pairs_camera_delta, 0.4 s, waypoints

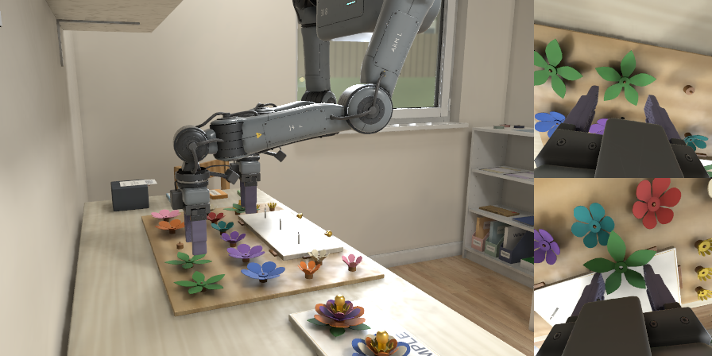R -49 73 1182, 1 98 20, -22 -19 96, 61. L -150 135 939, 1 98 20, -33 -19 93, 72. Base. Camera 381, -1 -98 -20

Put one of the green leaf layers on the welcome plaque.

R: position x=+56 y=-10 z=+51 rotation rx=+0.4 ry=+8.8 rz=+1.6 grip=-10 | L: position x=+0 y=+0 z=+0 rotation rx=+0.0 ry=+0.0 rz=+0.1 | base forward=+0 left=+0 turn_left=+0.0
